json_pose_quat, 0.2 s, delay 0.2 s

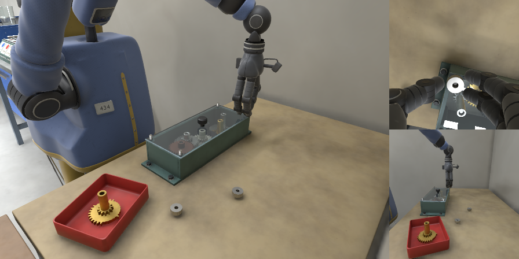R 595 210 928, 0 -1 -100, 19 -98 1, 29, tips 0 -27 176, 15 25 178, -15 26 178. Base. Camera 1000 -501 1283, -58 65 -48, 74 67 0
{"arm": {"position": [0.595, 0.210, 0.928], "rotation": [0.005, 0.996, 0.094, 0.002], "gripper": 0.029, "thumb": [0.000, -0.027, 0.176], "index": [0.015, 0.025, 0.178], "middle": [-0.015, 0.026, 0.178]}, "base": [0.000, 0.000, 0.000]}

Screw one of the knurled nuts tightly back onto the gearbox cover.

{"arm": {"position": [0.593, 0.208, 0.928], "rotation": [0.003, 0.868, 0.496, -0.003], "thumb": [0.000, -0.026, 0.176], "index": [0.015, 0.024, 0.178], "middle": [-0.015, 0.026, 0.177]}}
